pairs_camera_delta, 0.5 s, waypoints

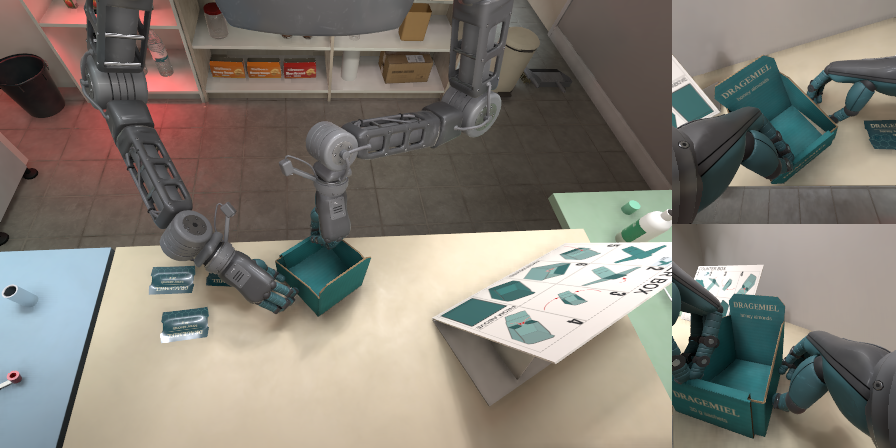R -105 129 733, 50 30 81, 58 57 -58, 30, tips 13 24 124, 21 70 125, 4 69 125, -12 70 121. L -44 27 760, -34 35 87, -41 -89 20, 0, tips 14 -39 124, 22 -48 125, 4 -49 124, -12 -46 121. Camera 745, 7 -51 -86

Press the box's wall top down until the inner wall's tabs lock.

R: position x=+6 y=-5 z=+5 rotation rx=+0.4 ry=+0.6 rz=+0.8 grip=-1 thumb thumb_x=+2 thumb_y=+0 thumb_z=+0 index index_x=+0 index_y=+0 index_z=-1 middle middle_x=+0 middle_y=+0 middle_z=+0 ring ring_x=+0 ring_y=+0 ring_z=+0 | L: position x=+1 y=+3 z=+12 rotation rx=+0.2 ry=+0.6 rz=-0.4 thumb thumb_x=+2 thumb_y=-8 thumb_z=-2 index index_x=-1 index_y=+4 index_z=-1 middle middle_x=+0 middle_y=+1 middle_z=+0 ring ring_x=+0 ring_y=+0 ring_z=+0
